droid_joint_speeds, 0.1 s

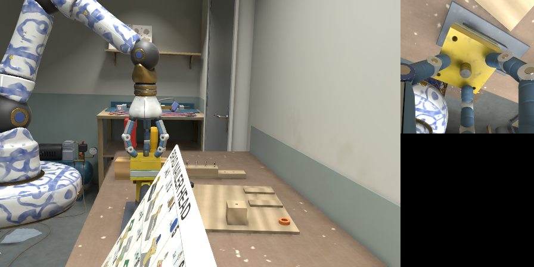R joints -52 16 -67 119 18 55 69, 422 -42 189, 2 0 -100, -5 -100 0, 52, tips 0 -33 147, 30 17 148, -29 17 147. Torso joints 573. Base. Camera 440 -921 400, 14 97 -18, 99 -14 3

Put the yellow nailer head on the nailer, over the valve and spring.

[-0.19, -0.17, -0.13, -0.16, -0.23, 0.23, 0.22, 0.66, 0.000, 0.010, 0.003, -0.022, -0.008, -0.005, 0.022, -0.008, -0.005, 0.000, 0.000, 0.000, 0.00]
